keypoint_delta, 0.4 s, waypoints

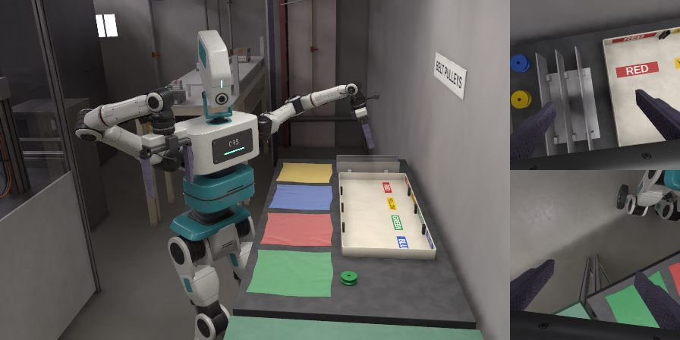R -279 527 1286, 0 100 0, 72 0 70, 128. L 494 663 2037, 31 95 -5, -16 0 -99, 128. Base. Camera 844, -2 36 93, 100 5 0

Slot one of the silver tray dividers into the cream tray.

R500500500 L502552526512500571489500429 B500500500
